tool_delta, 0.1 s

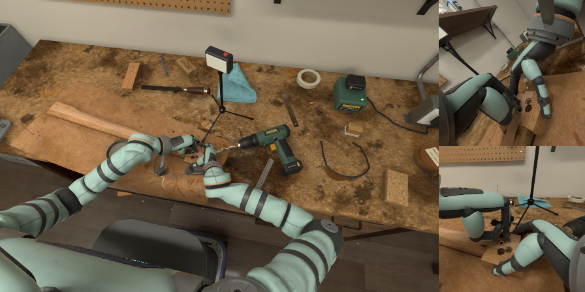R -106 724 332, -64 71 30, 42 -1 91, 67, tips 13 -1 105, 18 78 106, 3 78 106. L -111 707 346, 33 94 9, -79 33 -52, 0, tips 18 -37 68, 15 -39 104, 5 -37 62. Base. Camera 750, -3 89 45, 100 4 0

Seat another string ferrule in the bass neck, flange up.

R500500499500500500486t502525500i499481500m500490500 L499501502500500500500t500500500i500499500m500500500 B500500500
